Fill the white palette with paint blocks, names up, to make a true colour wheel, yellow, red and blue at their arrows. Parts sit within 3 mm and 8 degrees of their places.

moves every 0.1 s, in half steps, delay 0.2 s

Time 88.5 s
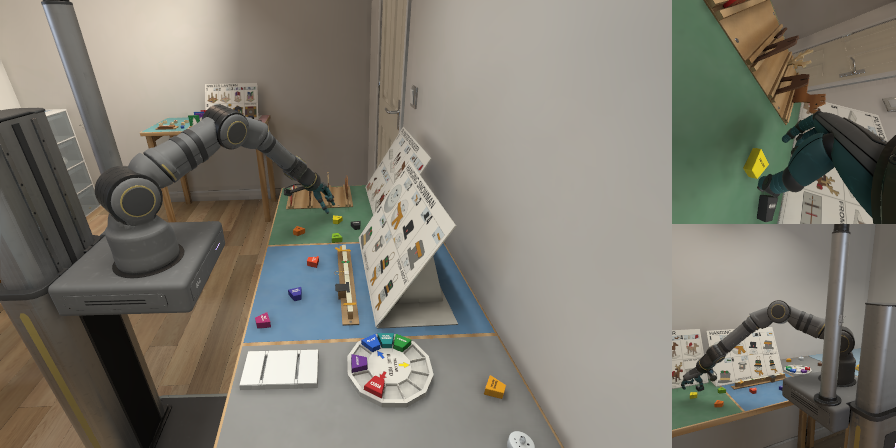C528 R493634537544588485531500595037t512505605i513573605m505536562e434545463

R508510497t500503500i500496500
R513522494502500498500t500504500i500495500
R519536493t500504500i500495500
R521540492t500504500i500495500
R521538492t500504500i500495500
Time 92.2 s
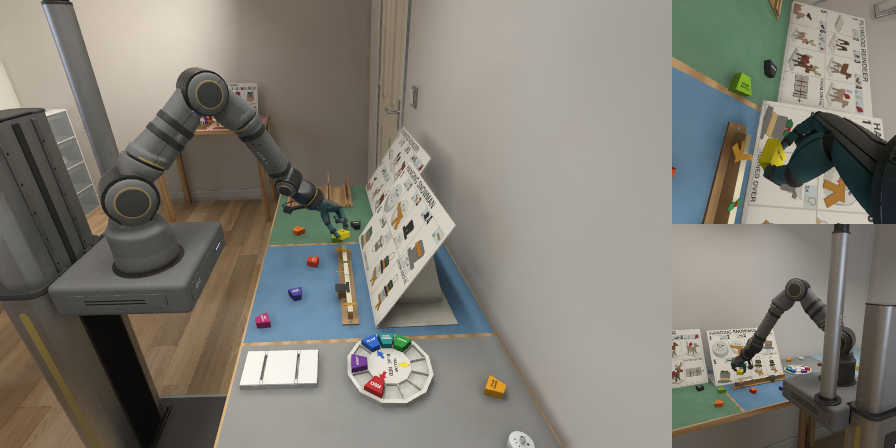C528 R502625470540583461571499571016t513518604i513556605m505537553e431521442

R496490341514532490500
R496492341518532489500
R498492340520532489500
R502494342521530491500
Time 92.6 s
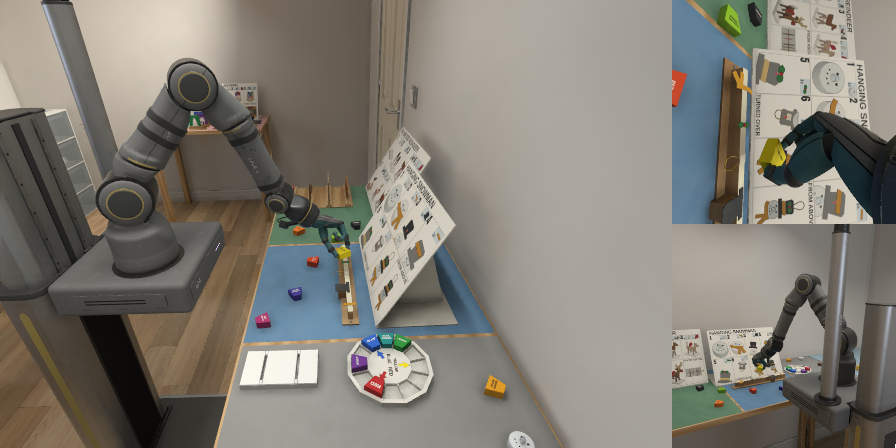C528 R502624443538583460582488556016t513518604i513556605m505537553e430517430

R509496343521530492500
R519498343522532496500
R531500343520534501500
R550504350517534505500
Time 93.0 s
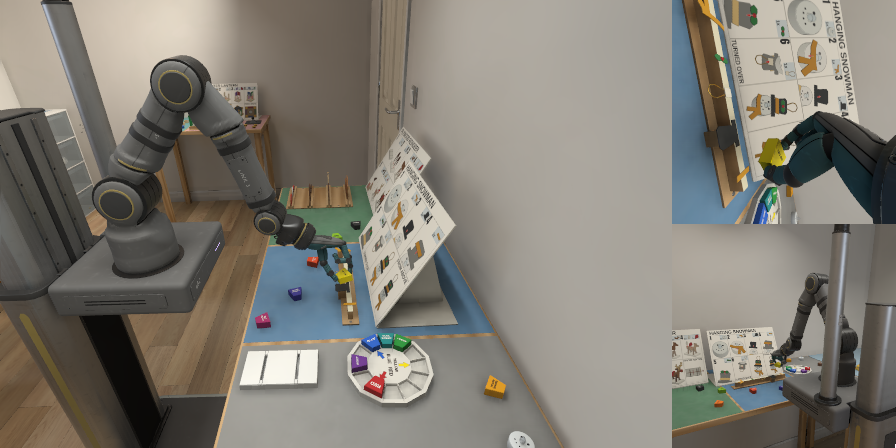C528 R503623415536587465590478537016t513518604i513556605m505537553e431516417

R570508361510534511500
R591514378503532516500
R606520395495530521500
R614526414489526522500
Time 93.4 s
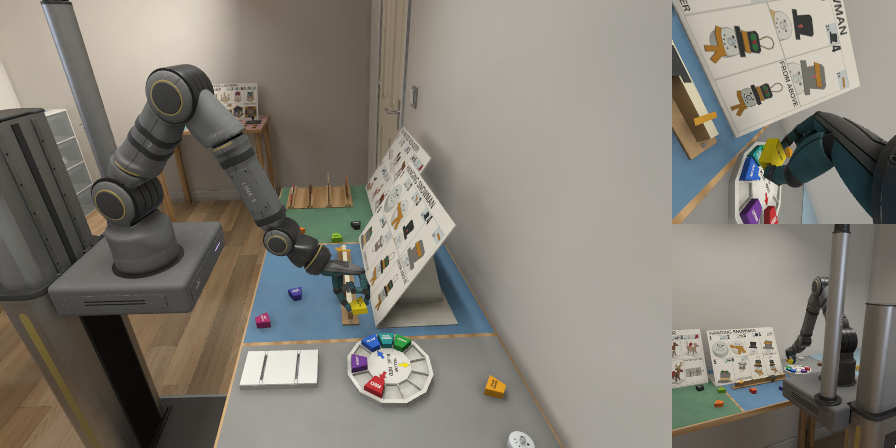C528 R513625390524591465597481516016t513518604i513556605m505537553e436521409

R615530433485524523500
R601534451485518519500
R584536466484514515500
R556534481489508508500
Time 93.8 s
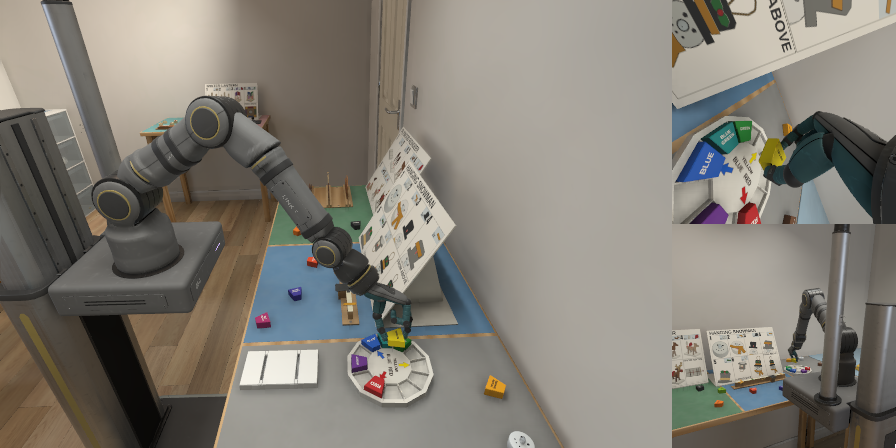C528 R532631375504590457600496501016t513518604i513556605m505537553e449537416

R533530493492504503500
R514518500496502501500
R506508501t502515497
hold
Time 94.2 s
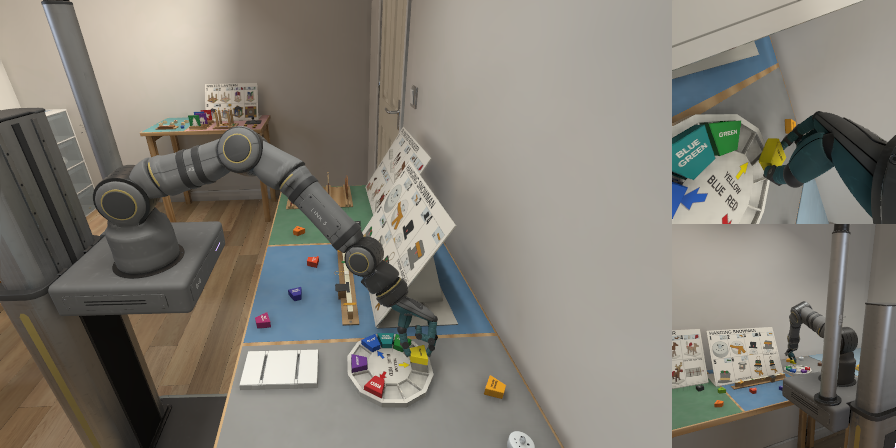C528 R539636372499588453600500497016t513518604i513556605m505537553e455550422

hold
hold
hold
hold
hold
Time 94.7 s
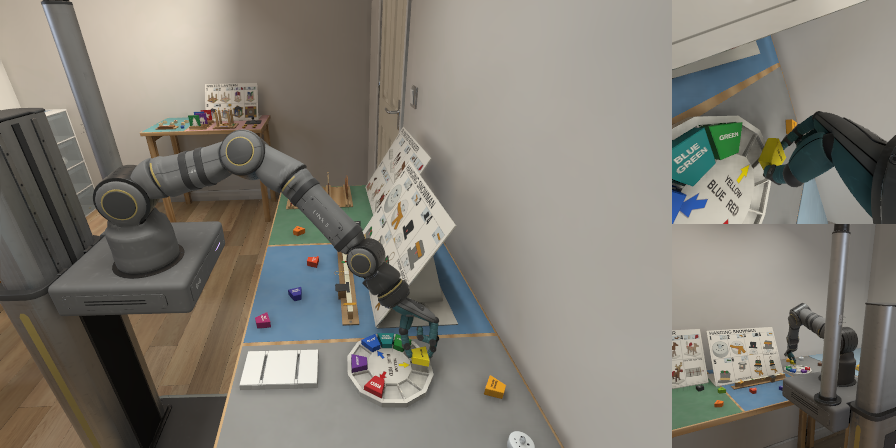C528 R539636373499588453600500497016t513518605i513556605m505537553e455550422

hold
hold
R500500502
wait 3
R502506498
R502512498502498502500
R504518499
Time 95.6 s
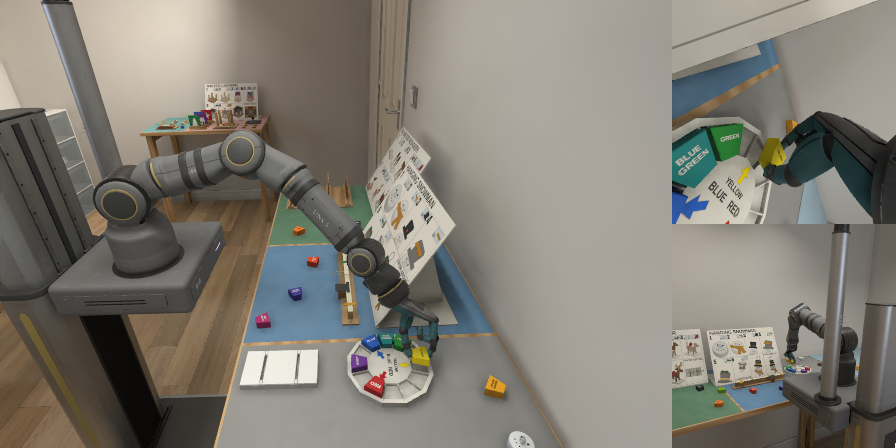C528 R539636373499588453600500497016t513518605i513556605m505537553e455551422

R502520500
R502520500
R500518498
R500512498
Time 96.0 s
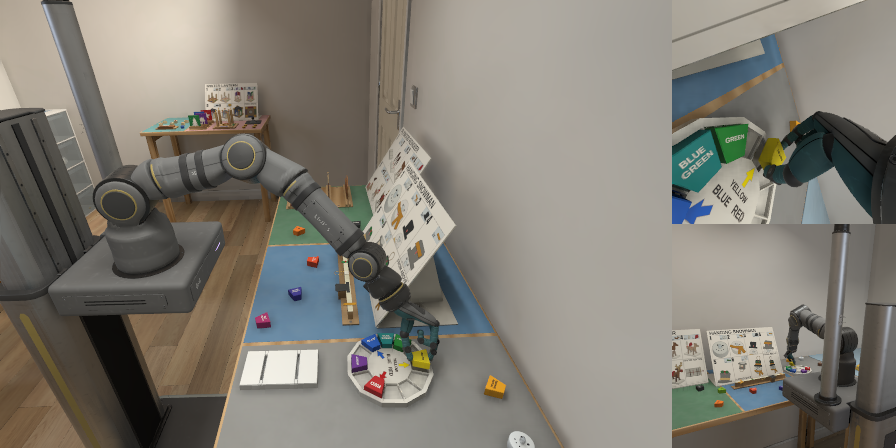C528 R540640373499588453600501498016t513518605i513556605m505537553e456553421

R500508500
hold
R500502500
hold
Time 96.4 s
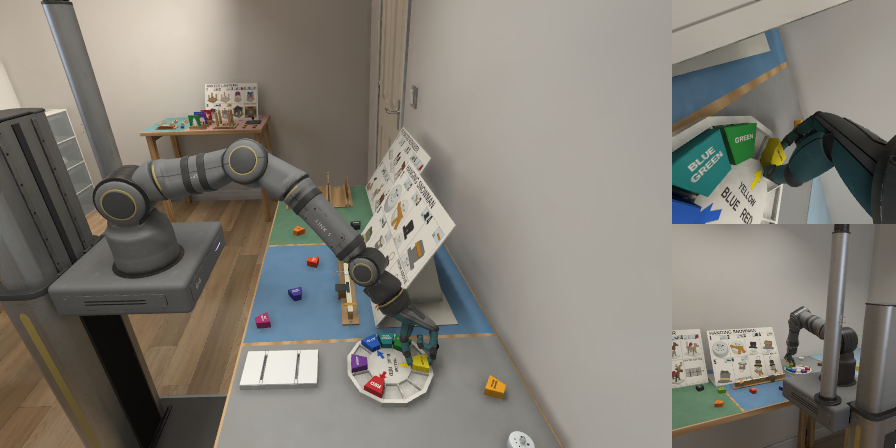C528 R540642373499588453600501498016t513518605i513556605m505537553e456555421

hold
R500502500t501507499i501493499
R500504500t500499500i500499500
Ri500501500
Rt500499500i500502500
Rt500498500i500502500
Rt501497500i500503500
Rt501491500i500511500m500499503
Rt501486500i501518500m500500505
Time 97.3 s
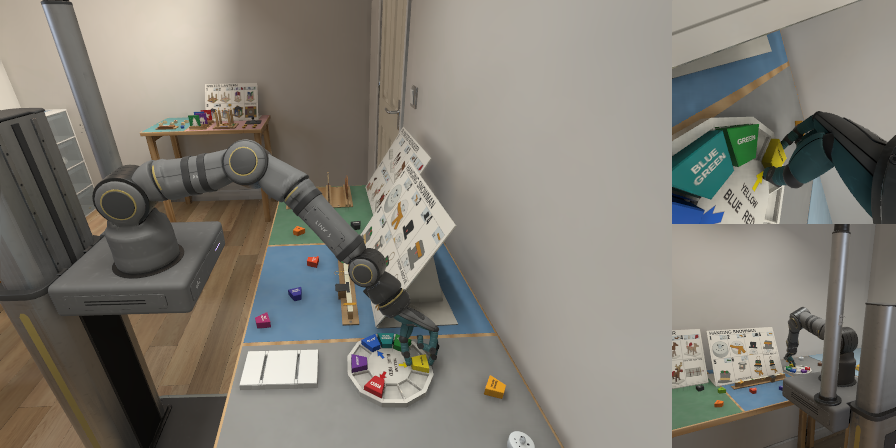C528 R540642373499588453600500498020t513515605i513559605m505537553e456555421

Rt501485499i500514500m500500505
R498486498t501488499i500506500m500500505
R496462499502500502500m500500504
R477436510509498507500t501501500i500499500m500500503
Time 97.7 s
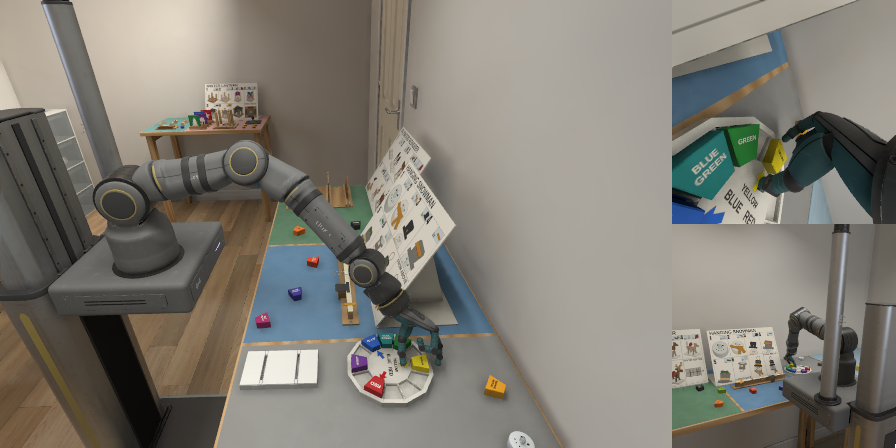C528 R540642373498588453600501498042t513501604i513575605m505537559e456555421

R448422529521496515500t500505501i500499500m500500502
R417424550530494523500t500506501
R393432566537492530500
R382446582542492534500e432396483
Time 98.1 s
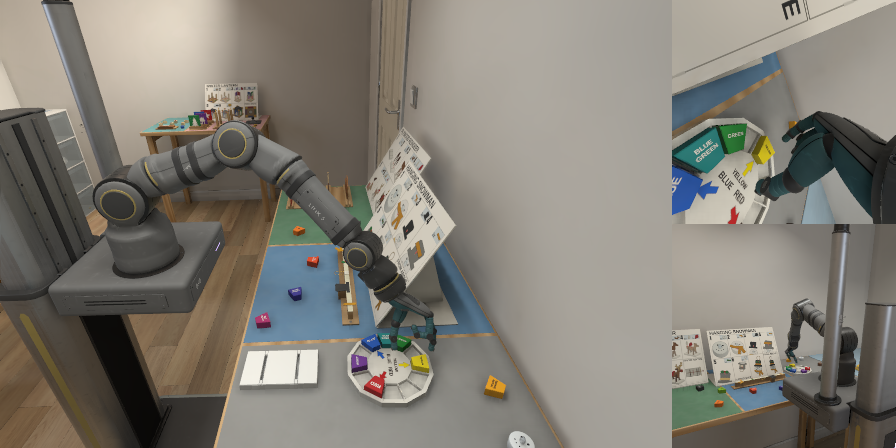C528 R532631377493592462600507500040t513503605i513574605m505537562e451539418

R381456592544492533500
R390466607548492531500
R402472619549492526500
R419478633550490520500
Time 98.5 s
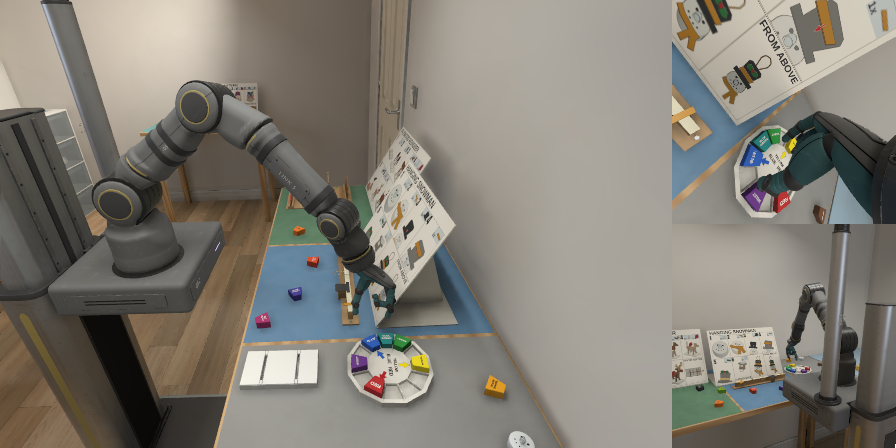C528 R512623394477596485597524510038t513505605i513574605m505537562e439523415

R434484643549490514500
R450490650548488508500
R461496654547486502500
R469500657544484499500
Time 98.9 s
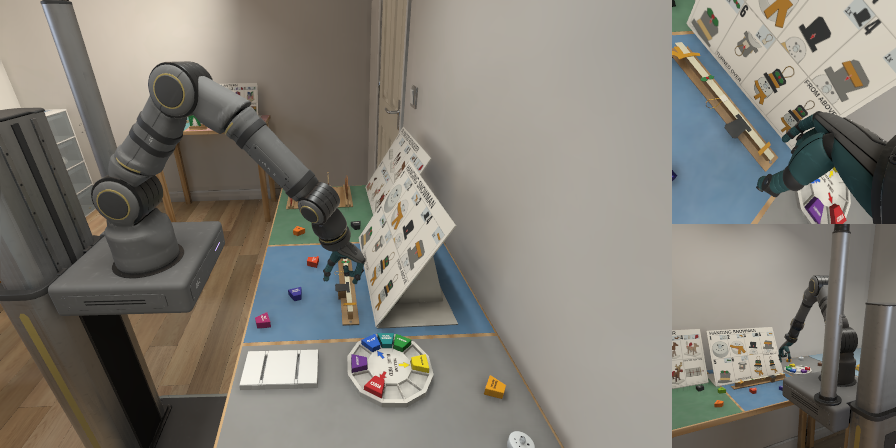C528 R499620419469594511593528523038t513505605i513574605m505537562e432516414

R475504658542482495500
R478508660537480494500e522516496
R478512662535478492500e530524497
R474514662531476491500e538534500
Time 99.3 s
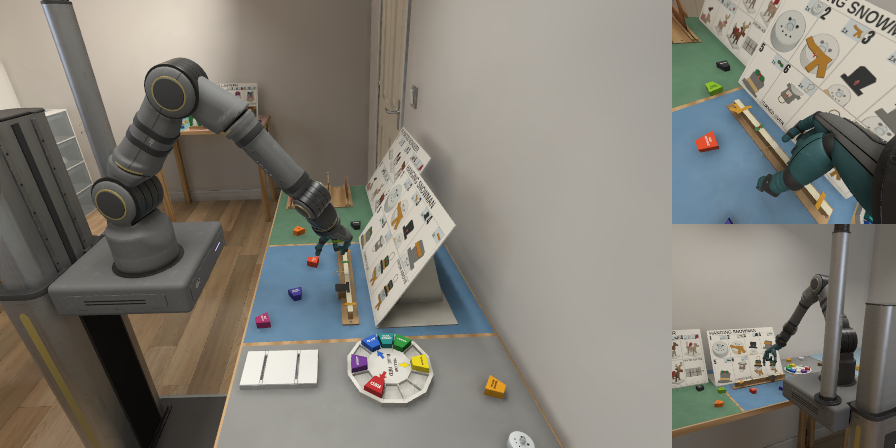C528 R494620447469590530590518539038t513505605i513574605m505537562e433517412

R470518661529472489500e544542499
R463520658523470490500
R455522655519466491500
R444526651513464492500
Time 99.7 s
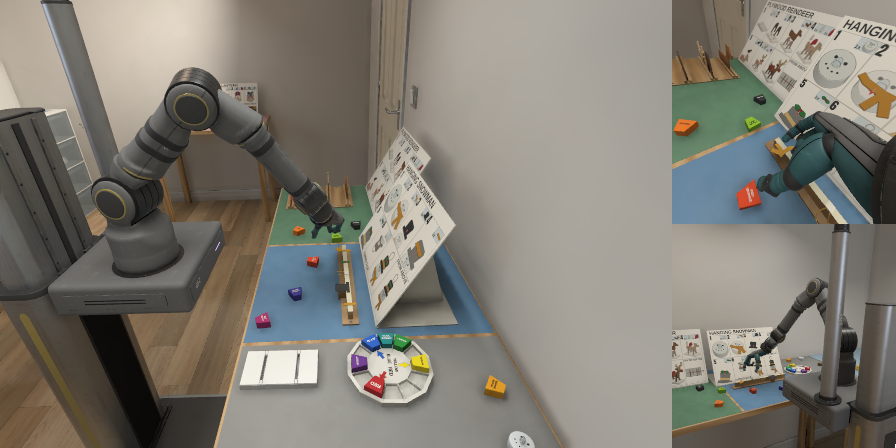C528 R489623475468586539583506555038t513505605i513574605m505537562e440523413

R435532647507462495500
R432536629504462497500
R437538608500466498500
R450534575500474500500
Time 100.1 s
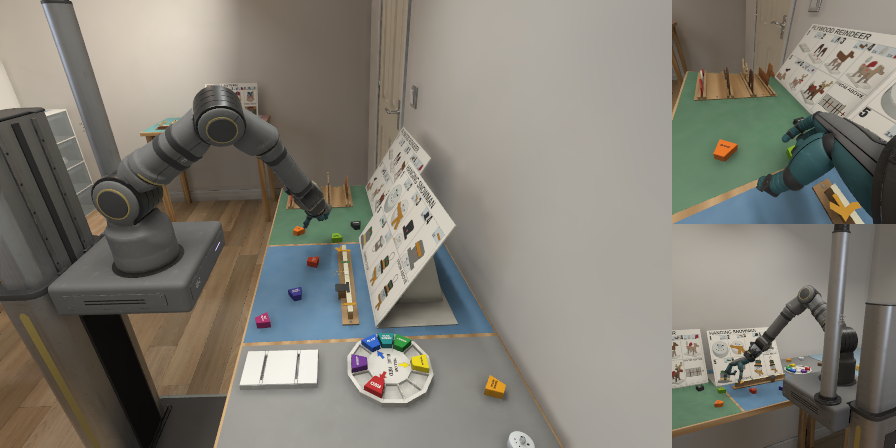C528 R479628501462586535568500573038t513505605i513574605m505537562e447532422

R465528546500482502500
R481518521
R491508510
hold
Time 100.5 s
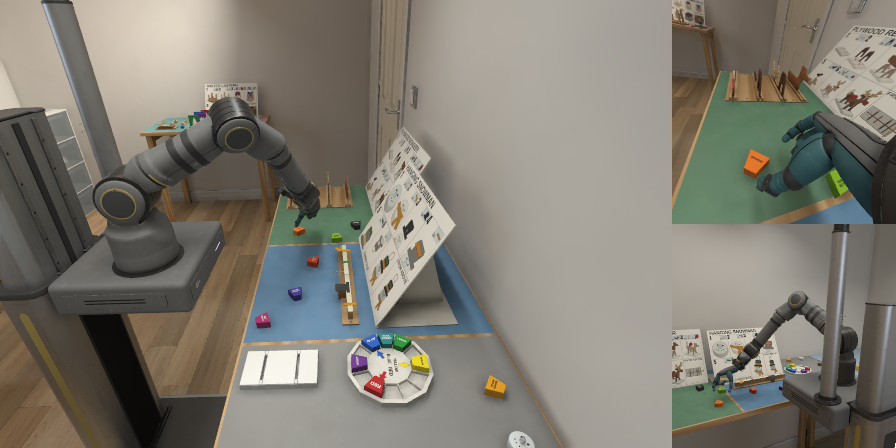C528 R471634511457585530558501581038t513505605i513574605m505537562e449537430

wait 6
R502498498
hold
hold
hold
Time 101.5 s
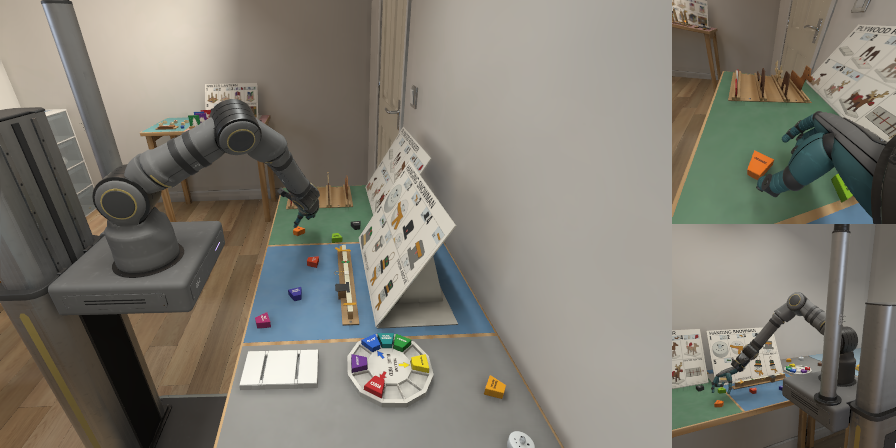C528 R471634511457585530558501581038t513505605i513574605m505537562e449538430

R496510501500498498500t500501500i500496500
R491522506t500502500i500495500
R484534511i500495500
R482538511t500502500i500495500
R482536511t500503500i500495500
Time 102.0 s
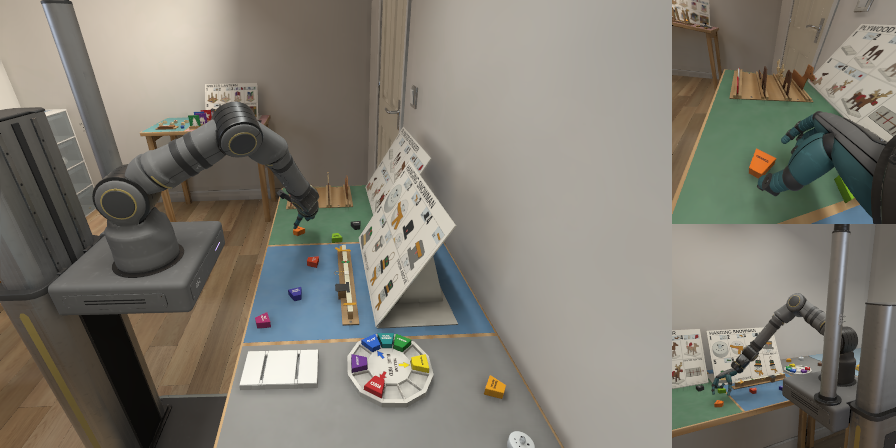C528 R470637513458586529557500582034t513507605i513569605m505537562e450541430

R485530509i500495500
R491520506t500503500i500495500
R494512503t500504500i500495500
Ri500495500
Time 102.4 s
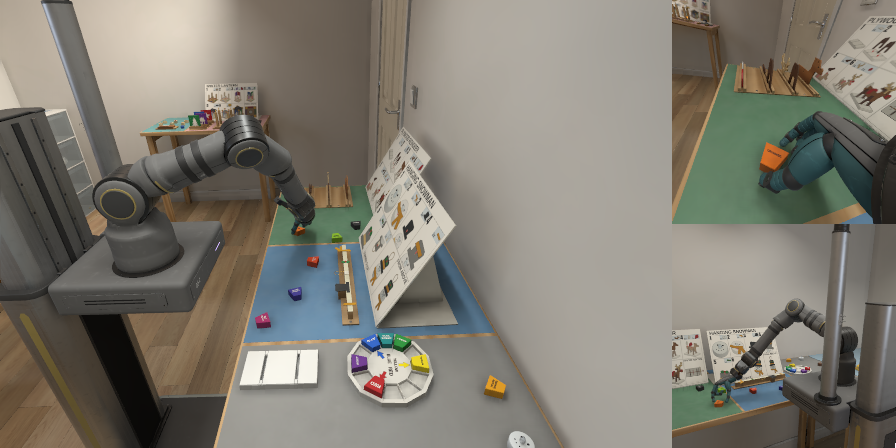C528 R467643514458586529557500582028t513509605i513563605m505537562e453546429

Rt500504500i500495500
Rt500505500i500495500
Rt500505500i500494500
Rt500505500i500494500
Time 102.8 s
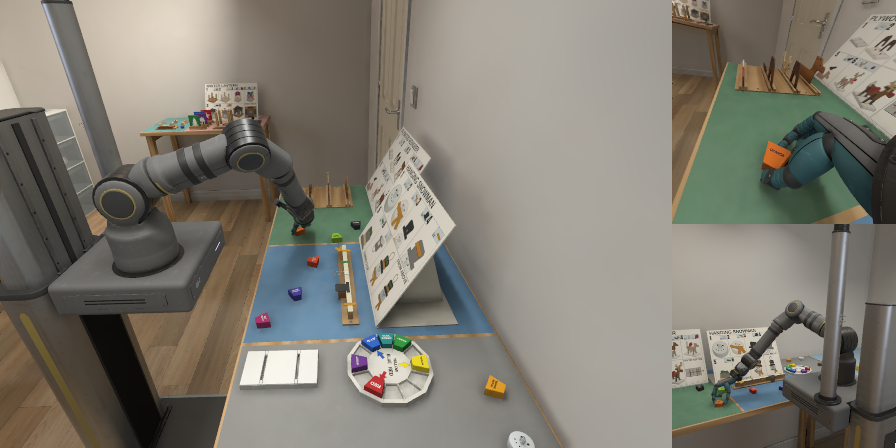C528 R467644515458586529557500582021t513514605i513557606m505537562e453547429

R500496498t500503499i500497499
R500478498t500508498i501492497m500500499
R503456491500506500500t501514497i502488496m500500497
R519436467500520502500t501515497i502487496e480444467
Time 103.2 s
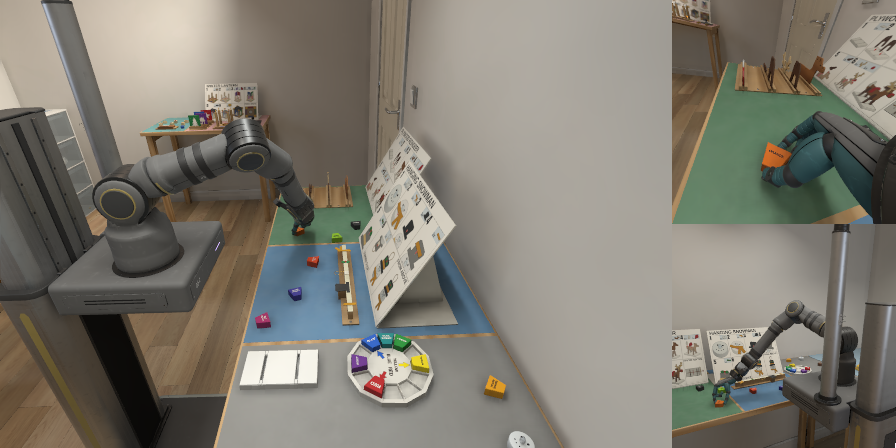C528 R467643515458586529557500582018t513515605i513555605m505537562e453546429

R538428437499534506500t501515497i502487496m500500497e476436439
R559436403498546511500m500500497e473438423
R570452383496552513500e469444424
R576470370494554513500m500500497e467452436
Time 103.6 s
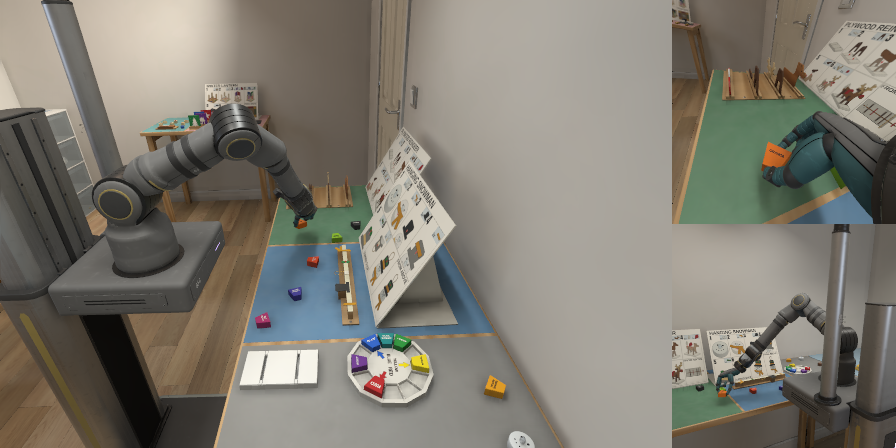C528 R472632506461585536571502571017t513517604i513555605m505537558e449536420

R577482364492554513500e464454453
R575488362490554512500e463456470
R570490361490554512500m500500498e463458484
R566492359487554510500e465460494
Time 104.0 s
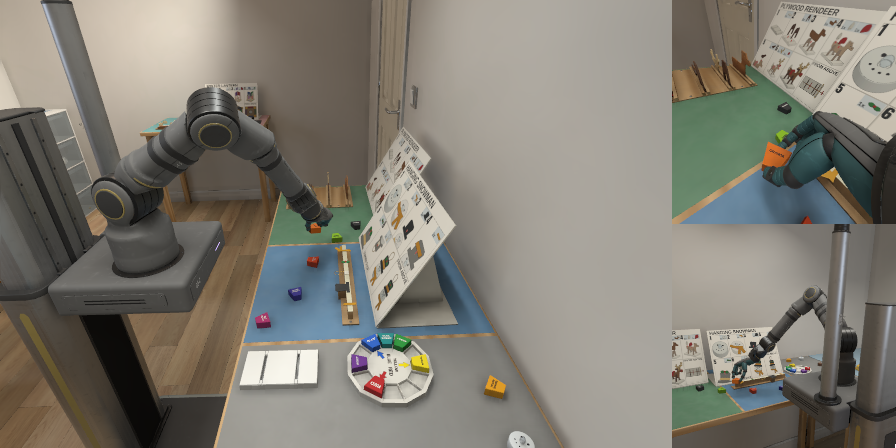C528 R486627483468584544589511543017t513517604i513555605m506537555e443528410

R562492358485556509500e466464502
R559492356483556505500m500501498e471468507
R555494355482556503500e475474510
R551494354482554501500e481480507
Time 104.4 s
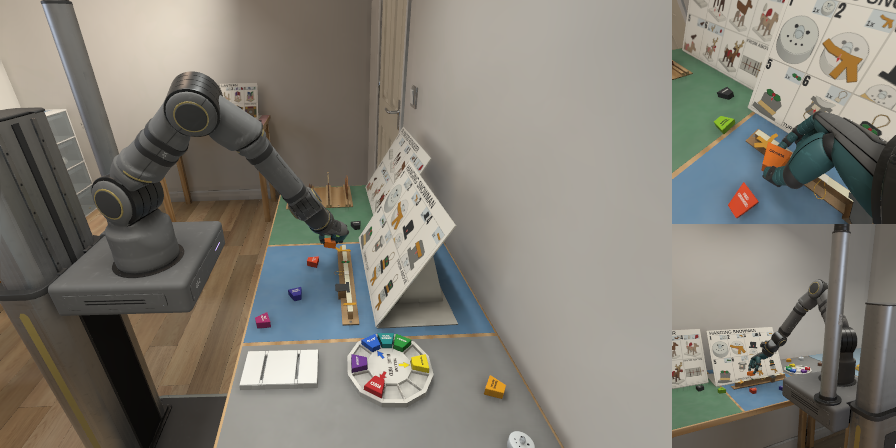C528 R497626458479586547598519510017t513517604i513555605m506537553e437522409

R547496354482554501500e487488504
R545496353481554497500e490494491
R545500353481552495500e495504470
R542502351485552492500e497514434
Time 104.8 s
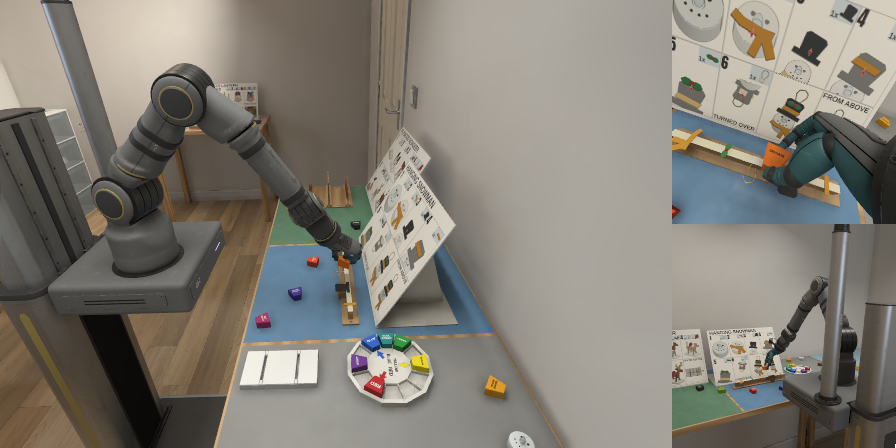C528 R506625432493590542595518476017t513517604i513555605m506538552e434519410

R540504351486550490500e496524415
R542504351490550487500e495532410
R545504353493548483500e496540415
R549506352499546480500e497546419
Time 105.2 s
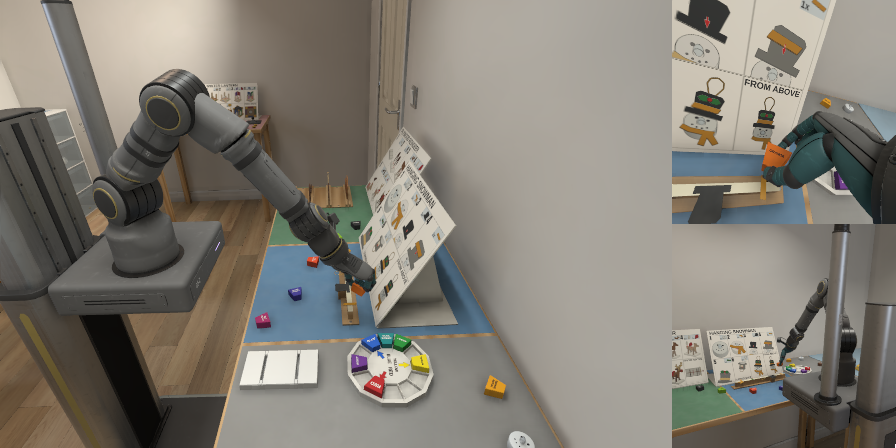C528 R514626406510594534584510447017t513517604i513555605m506538552e434522397

R549510352503546479500e500554423
R551514354507544479500
R550522358509542478500
R544530375509536480500
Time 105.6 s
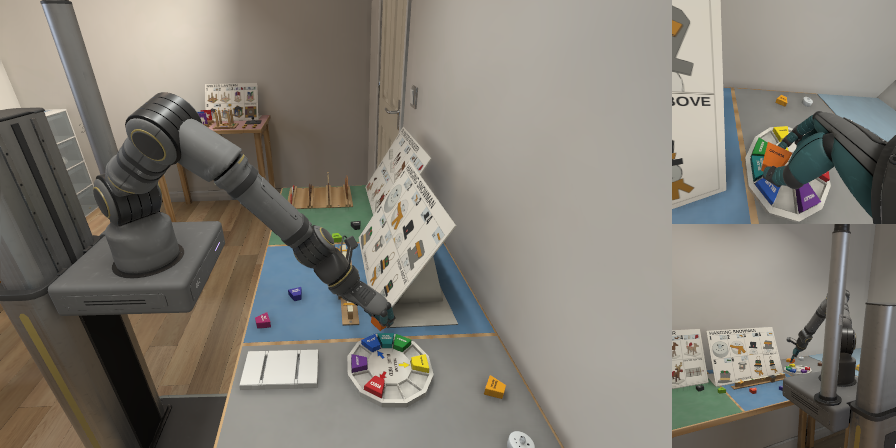C528 R523628380529591529567502425017t513517604i513555605m506538552e434531384

R538536398508530485500
R525536433505522491500
R516534463503514493500
R508522487
